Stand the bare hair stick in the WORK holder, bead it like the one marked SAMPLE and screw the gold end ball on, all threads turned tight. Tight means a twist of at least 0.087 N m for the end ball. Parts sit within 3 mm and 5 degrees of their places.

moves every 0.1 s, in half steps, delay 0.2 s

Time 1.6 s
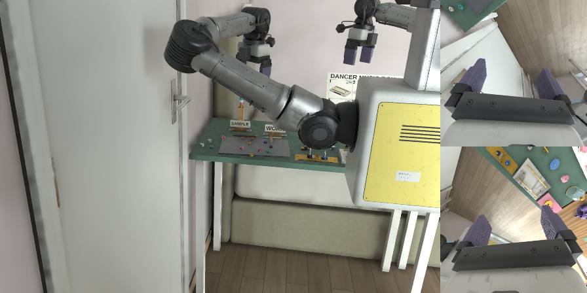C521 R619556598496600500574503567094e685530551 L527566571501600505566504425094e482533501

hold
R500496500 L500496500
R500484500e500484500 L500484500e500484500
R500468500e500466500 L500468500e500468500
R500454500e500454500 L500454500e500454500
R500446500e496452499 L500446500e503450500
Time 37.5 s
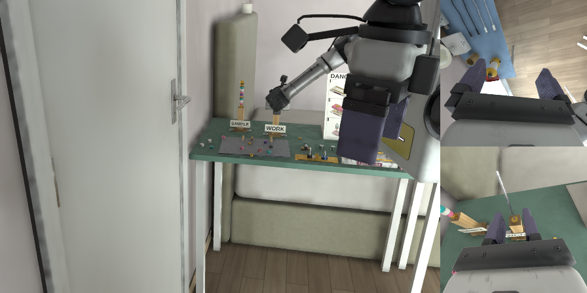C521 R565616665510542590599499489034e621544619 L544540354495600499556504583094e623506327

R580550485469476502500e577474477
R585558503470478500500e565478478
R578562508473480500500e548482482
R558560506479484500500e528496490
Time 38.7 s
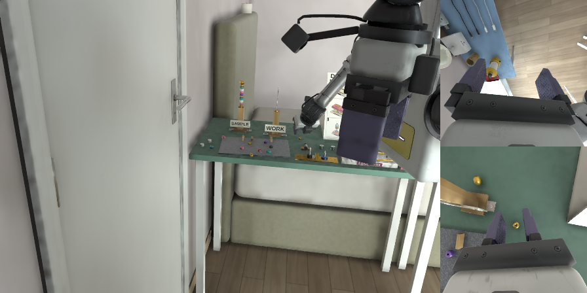C521 R589640663489570571599500515034e637540615 L544540354495600499556504583094e623506327

hold
R500512500
R499524499
R499528499
R500522500e495518503
R500512500
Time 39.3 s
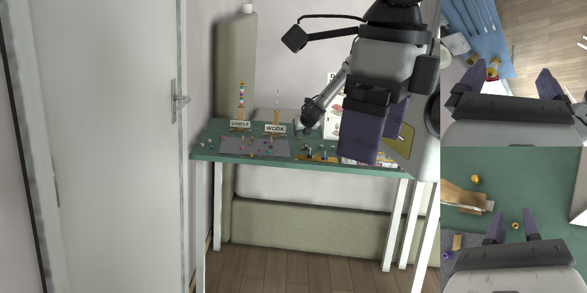C521 R588644663489570571599500515034e635543616 L544540354495600499556504583094e623506327

hold
hold
R500500500500500500466
hold
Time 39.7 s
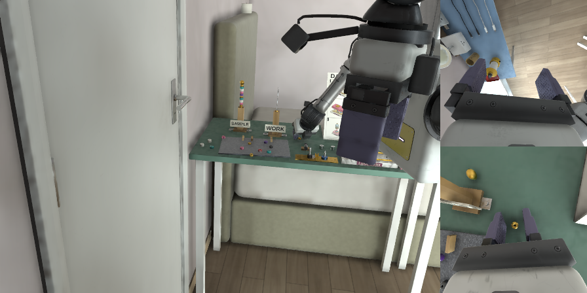C521 R588646663489570571599500515034e635544616 L544540354495600499556504583094e623506327

hold
hold
hold
hold
hold
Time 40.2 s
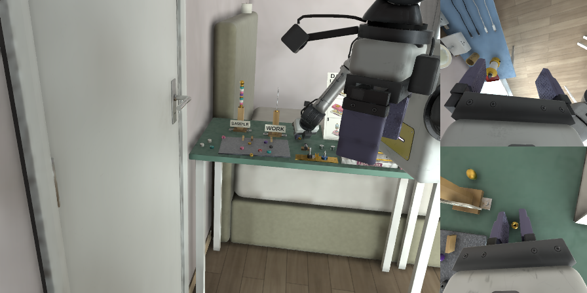C521 R588646663489570571599500515013e635544616 L544540354495600499556504583094e623506327

hold
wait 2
R497480500
R497454500500498500500
R492428501
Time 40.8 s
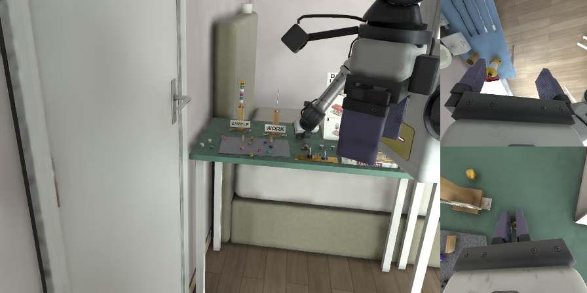C521 R588646663489570571599500515012e635543615 L544540354495600499556504583094e623506327

R486408501500496500500e534442480
R479398500500494500500
R477398501500494500500
R473398500500494500500e513434477
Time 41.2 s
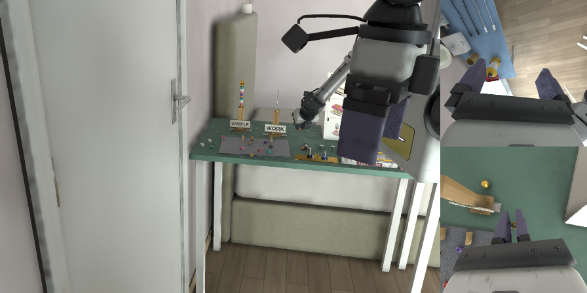C521 R586629662488570570598500517012e641532612 L544540354495600499556504583094e623506327

R470396500501494501500e511436475
R470398500501492501500e507436474
R469402502500492500500e498436475
R466418499500494500500e492448479
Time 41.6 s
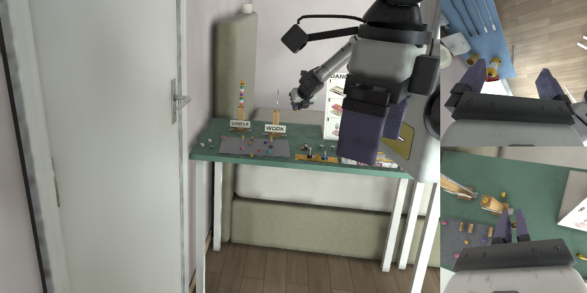C521 R581608662484570570598500522012e643518607 L544540354495600499556504583094e623506327

R464436498500496500500e487462488
R463458499500496500500
R463474502500496500500
R465490501
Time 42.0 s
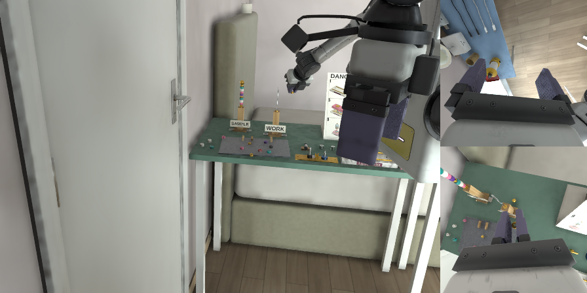C521 R573592662482570569597500526012e640509604 L544540354495600499556504583094e623506327

R469498499
R482502500
R492502501
hold
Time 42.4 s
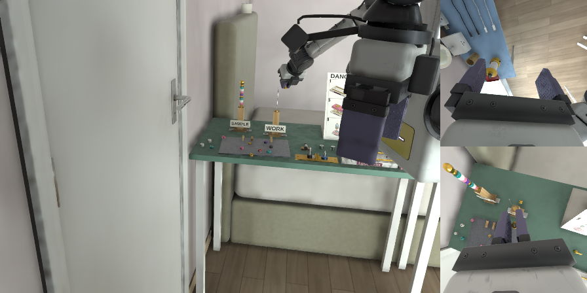C521 R567590662481570569596500527012e636509606 L544540354495600499556504583094e623506327

hold
hold
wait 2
R497500516
R492500533
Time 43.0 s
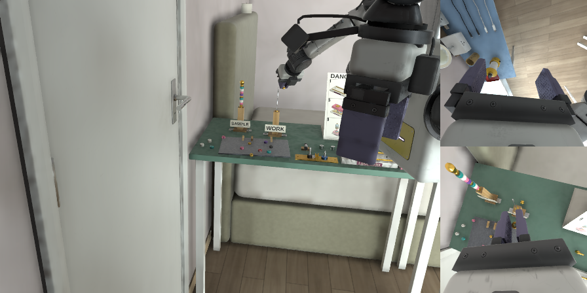C521 R566590662481570569596500527012e636509606 L544540354495600499556504583094e623506327

R487498545
R487498545e482512511
R488500540
R489500536
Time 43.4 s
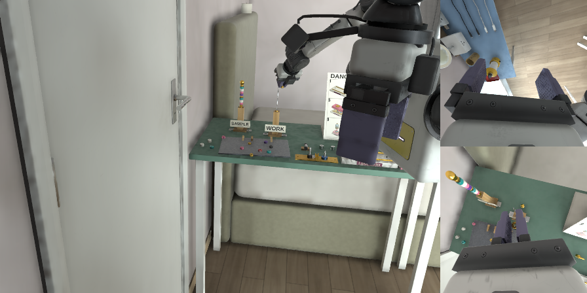C521 R564590669481570569596500527012e632510608 L544540354495600499556504583094e623506327

R493502523
R498504509
R500508500
R500508500
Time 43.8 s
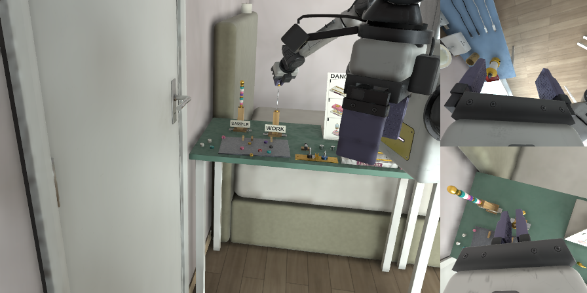C521 R563590675481570569596500527012e630512609 L544540354495600499556504583094e623506327

R500508500
R501508499
hold
R500504500
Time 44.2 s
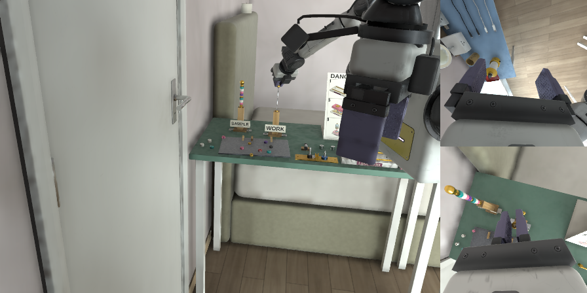C521 R563592675481570569596500527012e629513610 L544540354495600499556504583094e623506327

hold
hold
R500522500
R500546500
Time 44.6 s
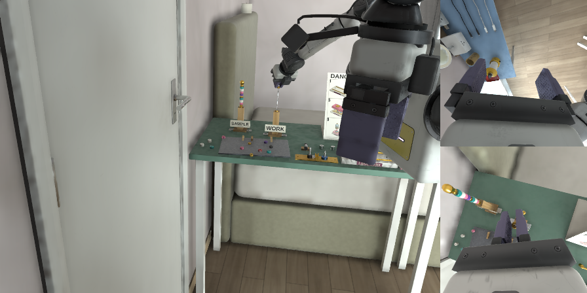C521 R563593675481570569596500527012e629513610 L544540354495600499556504583094e623506327

R499564499
R500570500e490546520
R500572500e491548519
R500568500
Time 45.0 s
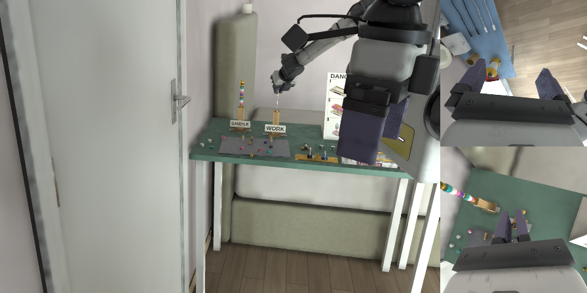C521 R562602675481570569596500527012e627520613 L544540354495600499556504583094e623506327

R500554500
R500538500500500500522
R501522499
hold
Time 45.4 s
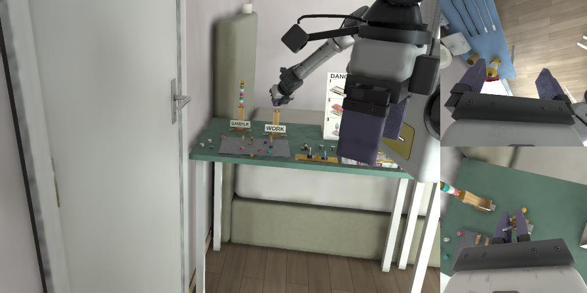C521 R562616675480570569596500527012e624527616 L544540354495600499556504583094e623506327

hold
hold
hold
hold
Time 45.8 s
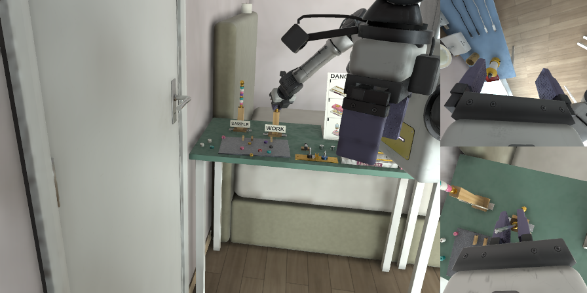C521 R563617675480570569596500527025e624528616 L544540354495600499556504583094e623506327

hold
hold
hold
hold
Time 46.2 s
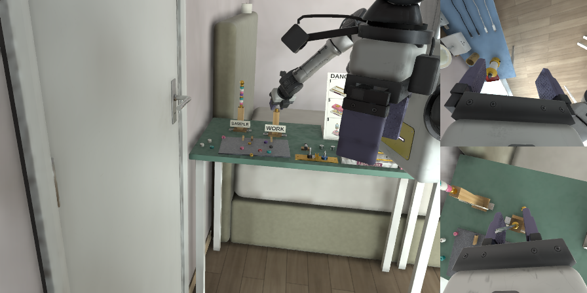C521 R563617675481570569596500527034e624528616 L544540354495600499556504583094e623506327

R504500477500498500500
R506498451500494500500
R493502424500490500500
R471506410501488501500e513504498
R442514411501486501500e491522508
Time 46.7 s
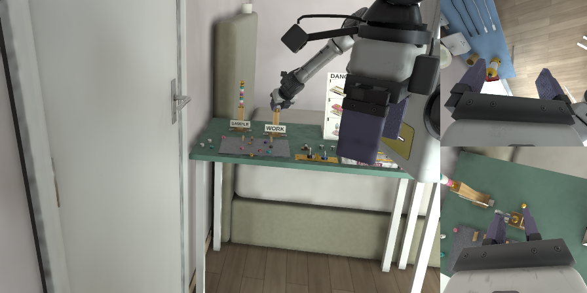C521 R563617669479570568595500530034e627526615 L544540354495600499556504583094e623506327

R422520425500484500500e465532515
R403522446500482500500e446538519
R393524464501482501500e435548520
R389524484501484501500e429552517
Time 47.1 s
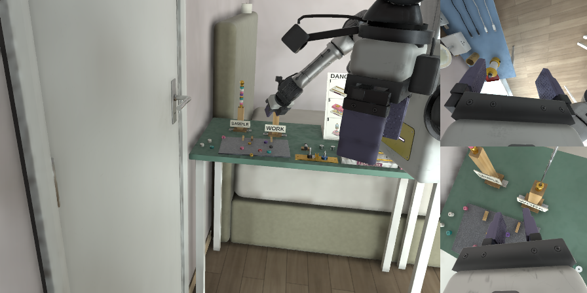C521 R551620652471569566592500540034e621532617 L544540354495600499556504583094e623506327

R388524500501484501500e430548513
R391524518500484500500e431550508
R394522529500484500500
R403524531501484501500
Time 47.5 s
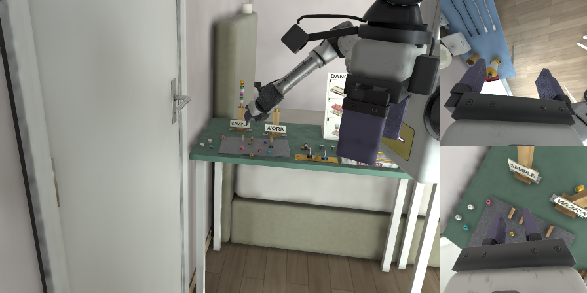C521 R528625649463569563586500551034e606543620 L544540354495600499556504583094e623506327

R415530529501486501500
R438536522501488501500
R457538515500492500500
R477540511500494500500
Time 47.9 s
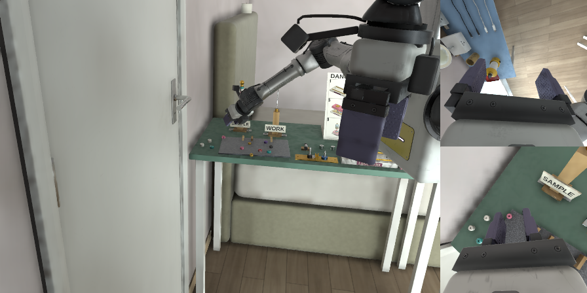C521 R508631655457568559581500559034e593552620 L544540354495600499556504583094e623506327

R488536505500496500500
R496524502
hold
hold
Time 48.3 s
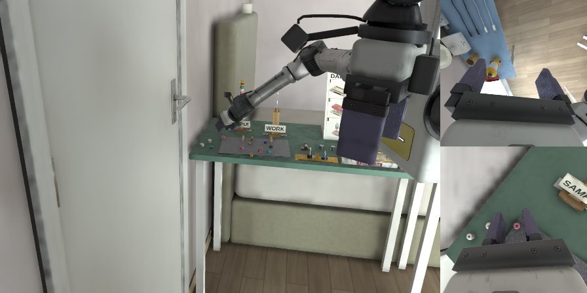C521 R503638657454568557578500562034e588557619 L544540354495600499556504583094e623506327

hold
hold
R503512500
R504524498
R503528497
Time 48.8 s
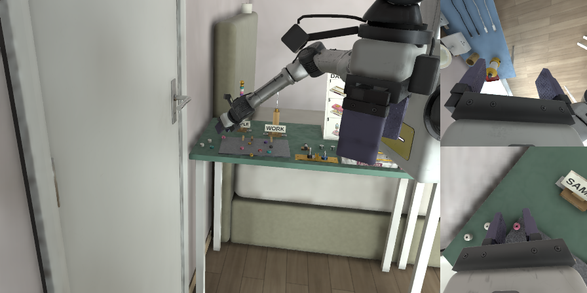C521 R504639657454568557578500562034e588557619 L544540354495600499556504583094e623506327

R500522500
R500514500
hold
hold
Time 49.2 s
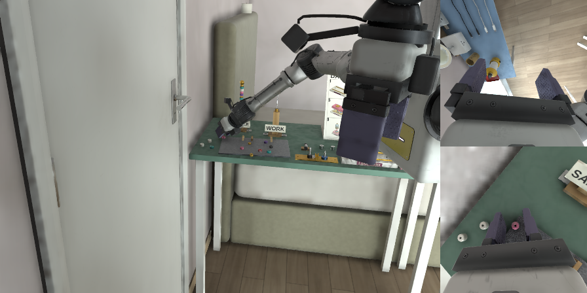C521 R504644657454568557578500562034e586559618 L544540354495600499556504583094e623506327

R500498500500500500466
R499500501
hold
hold
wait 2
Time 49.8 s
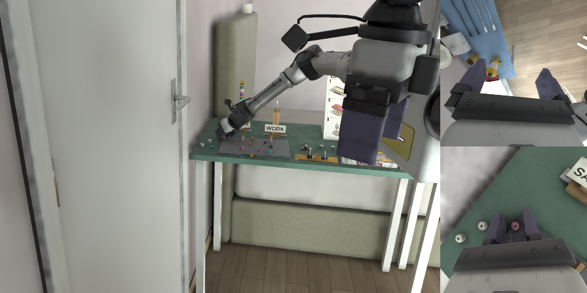C521 R504644657454568557578500563028e586560618 L544540354495600499556504583094e623506327

hold
hold
hold
hold
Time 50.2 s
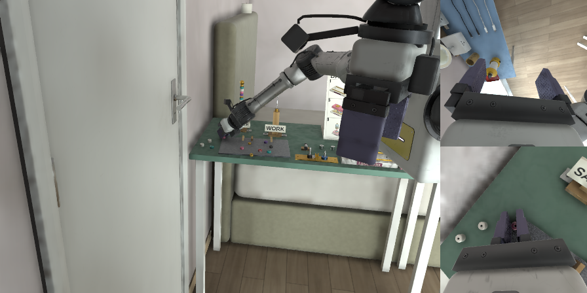C521 R504644657454568557578500562013e586560618 L544540354495600499556504583094e623506327

R504480501
R510456504500502500500
R529432510500508500500
R545420516500512500500
R562416520500514500500
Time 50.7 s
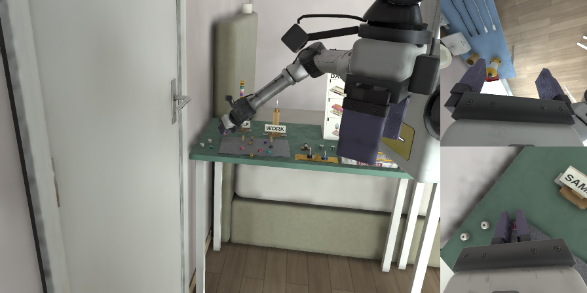C521 R506636657456568558580500561013e591555619 L544540354495600499556504583094e623506327

R569422524500514500500
R575426524500516500500e572446500
R575428524500516500500e573450496
R577426525500516500500e572452491
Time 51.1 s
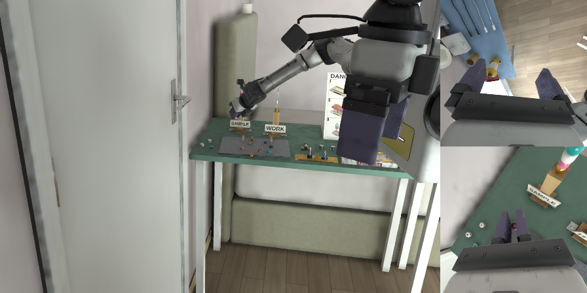C521 R520620662462568563585500552013e605543620 L544540354495600499556504583094e623506327

R577428525500516500500e567450487
R577428525500516500500e564454485
R575428524500516500500
R577432525500516500500
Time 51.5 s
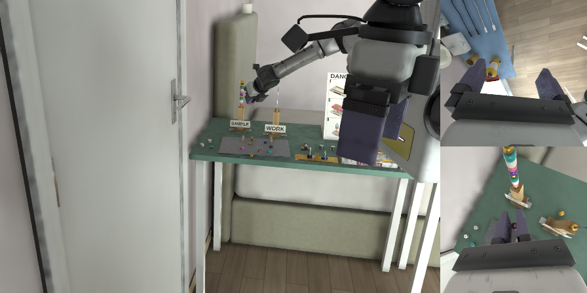C521 R536605667469568567591500542013e619533618 L544540354495600499556504583094e623506327

R575440524500514500500
R564452522500512500500
R552468517500510500500e536480484
R543484514500508500500
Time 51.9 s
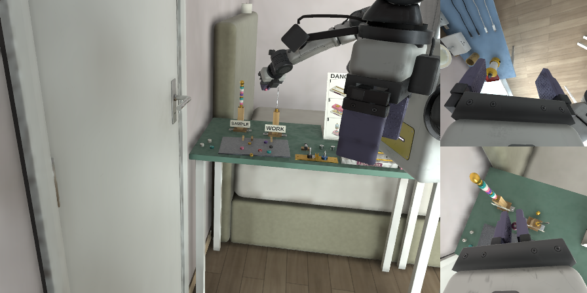C521 R551592672476568569595500532013e630523613 L544540354495600499556504583094e623506327

R542492513
R538498512501504499500
R532502509
R519504506500502500500
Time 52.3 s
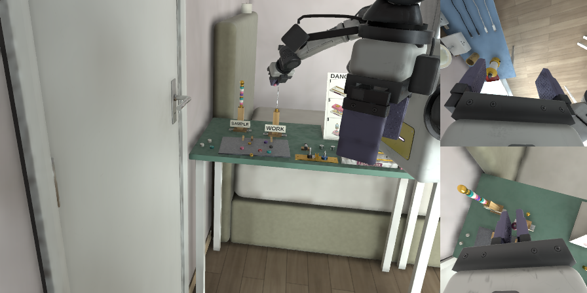C521 R561590675479568571596500528013e636521611 L544540354495600499556504583094e623506327

hold
R501500501
hold
hold
R500502500
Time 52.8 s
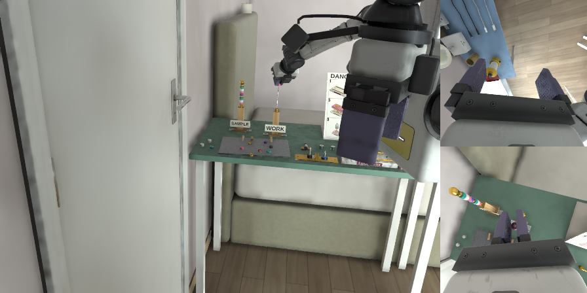C521 R563590675480568571596500528013e637520610 L544540354495600499556504583094e623506327

R499504501
R499506501
R500508500
R500510500
R499514499
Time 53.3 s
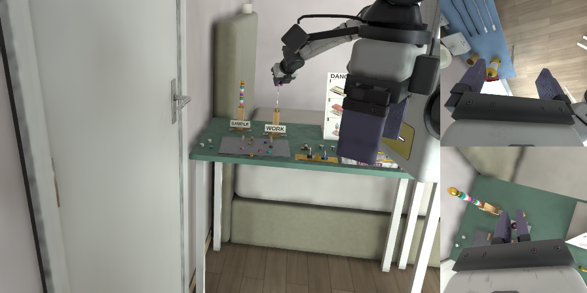C521 R562591675480568571596500528013e636521611 L544540354495600499556504583094e623506327

R500526500
R500542500e491524510
R500558500e491534513
R499566499e484536515
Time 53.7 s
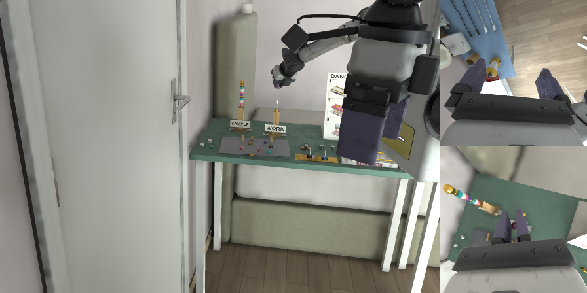C521 R563595676480568571596500527013e635524612 L544540354495600499556504583094e623506327

R500568500e482534514
R500562500e481530512
R501550499e486524509
R501534499500500500521
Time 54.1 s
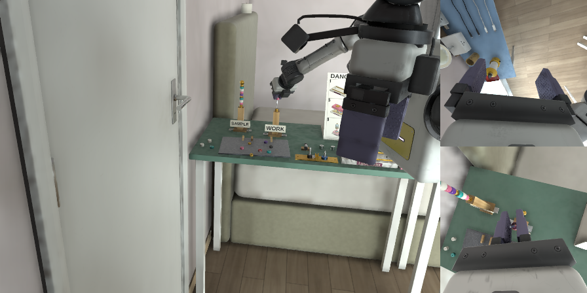C521 R562609676480568571596500528013e632531615 L544540354495600499556504583094e623506327

R500520500
hold
hold
hold
